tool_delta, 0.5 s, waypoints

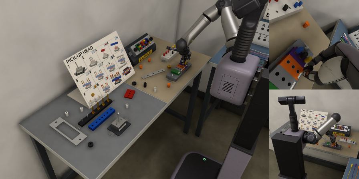R 320 904 1325, 0 100 0, 61 0 80, 2, tips 13 29 104, 13 49 105, 6 38 54, -8 35 49. Base. Camera 1833, 0 65 76, 100 0 0

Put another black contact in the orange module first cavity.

R500502509500500500498t500506498i502493497m500499501r500500500 B500500500
